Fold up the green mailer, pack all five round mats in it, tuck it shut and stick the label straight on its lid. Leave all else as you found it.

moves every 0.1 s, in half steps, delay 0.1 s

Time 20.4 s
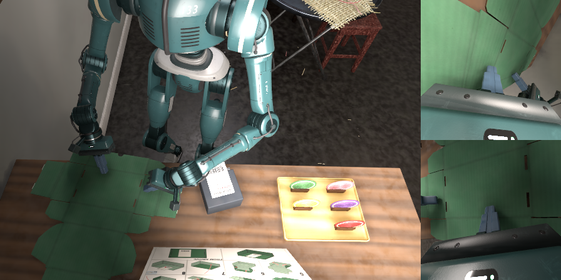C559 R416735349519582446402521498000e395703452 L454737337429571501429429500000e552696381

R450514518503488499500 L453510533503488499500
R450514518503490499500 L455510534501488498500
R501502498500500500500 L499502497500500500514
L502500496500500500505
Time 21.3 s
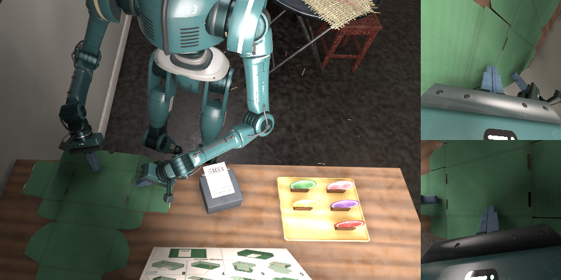C559 R411735350521582446402521493000e391701454 L449736340429571499429429497000e550698383

R493514501502498501500 L493508506501496498500
R485512504503494499500 L488508512501492498500
R477512507503492499500 L480508519500492500500
R472514509502490501500 L476508524500492500500
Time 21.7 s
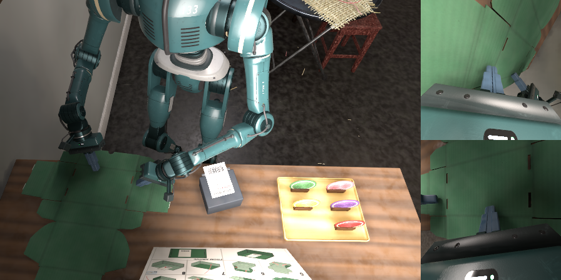C559 R410735350523581447403521490000e389700454 L448736341429571496429429495000e550699385

R472514509504490502500 L475508526503492499500
R472514509504490502500 L473508525503490499500
R472514509502492501500 L473510525503490499500
R473512510502492501500 L476510524503492499500
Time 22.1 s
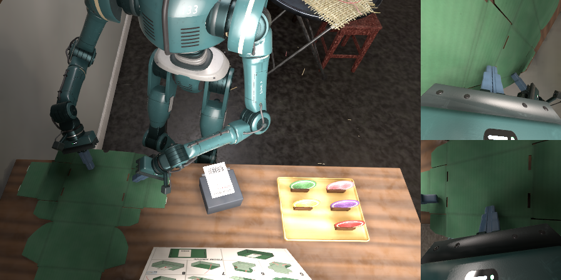C559 R405735352527581448404521483000e385697455 L444736345430571491430429490000e546701388

R483514508 L485510517
hold
L495508506
R496512503
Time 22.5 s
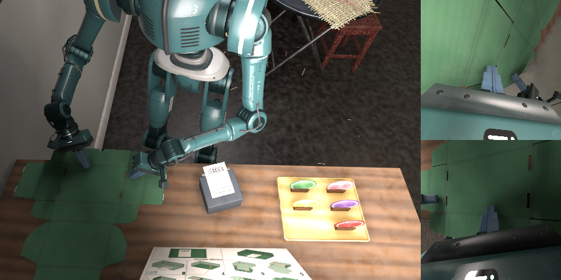C559 R402735352528581449404521480000e383696456 L442737347430571489430429488000e545702390

R497510501 L496502503
R504496500 L509470495
R513482501 L523436484500500500500
R514478522 L530438470498500504500
R508488545 L528466463500502504500
